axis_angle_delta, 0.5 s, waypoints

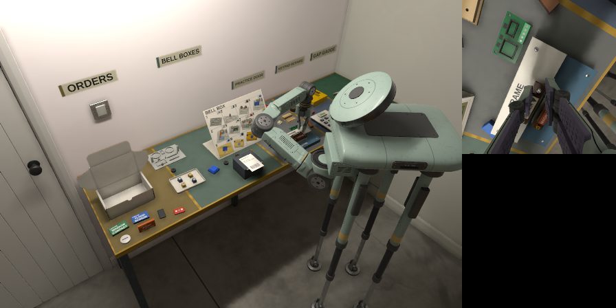R 279 -454 81, 0 0 -100, -91 42 0, 19. Base. Camera 525 1126 1221, 8 -75 -65, -100 -9 -2

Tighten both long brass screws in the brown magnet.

position: 0.2 2.6 -0.1; rotation: 0.00 0.00 1.00 27.9; gripper: 7.9
base: 0.0 0.0 0.0
